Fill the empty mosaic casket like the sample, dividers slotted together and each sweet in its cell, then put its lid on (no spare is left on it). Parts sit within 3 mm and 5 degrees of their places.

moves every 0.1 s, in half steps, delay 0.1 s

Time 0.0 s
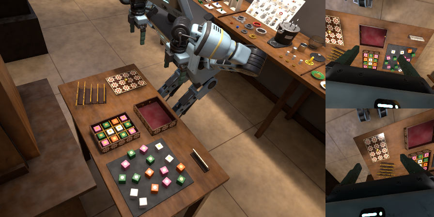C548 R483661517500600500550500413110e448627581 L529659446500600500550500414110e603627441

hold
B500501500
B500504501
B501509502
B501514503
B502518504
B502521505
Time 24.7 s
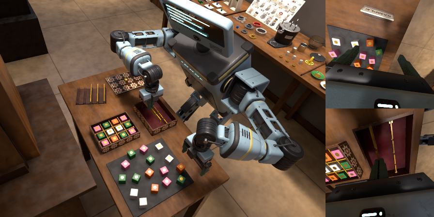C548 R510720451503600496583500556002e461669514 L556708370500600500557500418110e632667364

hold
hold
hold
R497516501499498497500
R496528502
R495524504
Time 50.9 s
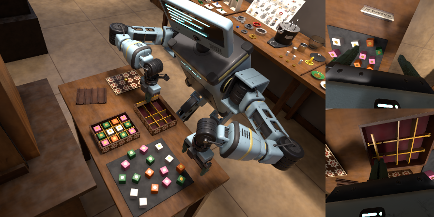C548 R506720463493600496559501419002e459664522 L556708370500600500557500418110e632667364

R515500495498508499500
hold
hold
hold
hold
R500516500502500501500
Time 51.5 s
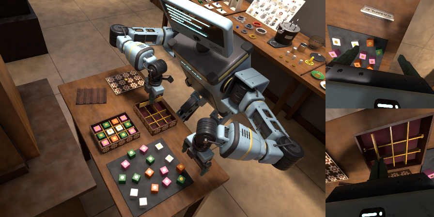C548 R508720462494600495556500417002e459664521 L556708370500600500557500418110e632667364

R502528501
R504524500
R505514503
R503514502501500498500
R500518500503500495500
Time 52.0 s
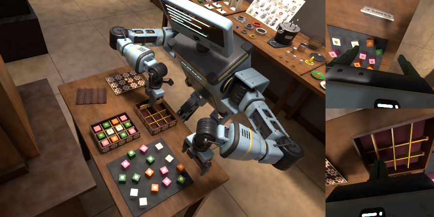C548 R509726463494600497556501417002e459667520 L556708370500600500557500418110e632667364

R500524500505500492500
R498526499506500490500
R498526499504500493500
R498524499
R500520500
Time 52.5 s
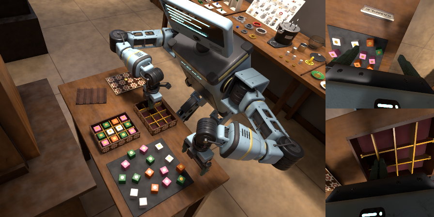C548 R509732463500600500556501417002e459672520 L556708370500600500557500418110e632667364

R500518500e502502497
R500514500
R500508500
R499506502
hold
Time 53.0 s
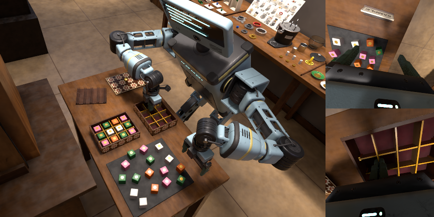C548 R509735463500600500556500417002e459673520 L556708370500600500557500418110e632667364

hold
R500504500502500501519
hold
hold
hold
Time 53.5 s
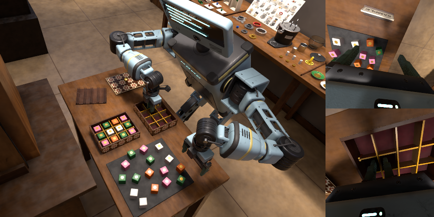C548 R509736463499600501556501417021e459673520 L556708370500600500557500418110e632667364

R500486500 L492502505500498500460
R500464500 L475506513500496500460
R493440507500500500524 L454514523500492500460
R484422518 L436520533500486500460
R466426535 L423524539500482500460e423494491
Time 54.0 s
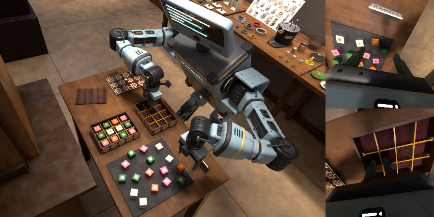C548 R506721465499600501556501417043e458667523 L545711376500600500563500423059e623667363

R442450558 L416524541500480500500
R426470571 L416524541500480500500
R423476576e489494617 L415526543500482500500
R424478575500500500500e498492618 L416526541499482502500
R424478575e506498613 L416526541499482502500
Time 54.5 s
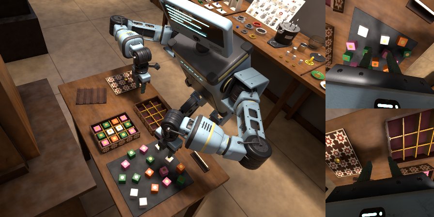C548 R488714483500600500556500417045e455663552 L524717386500600500575500434041e598668363

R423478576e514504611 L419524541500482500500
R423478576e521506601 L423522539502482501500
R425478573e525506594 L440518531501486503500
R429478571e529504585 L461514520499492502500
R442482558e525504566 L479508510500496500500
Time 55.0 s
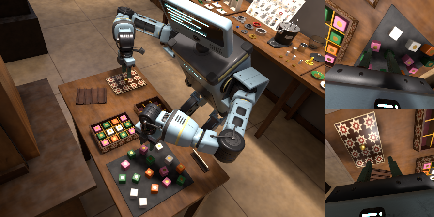C548 R468708503500600500556500417045e461664579 L506723395500600500584500445041e579670369

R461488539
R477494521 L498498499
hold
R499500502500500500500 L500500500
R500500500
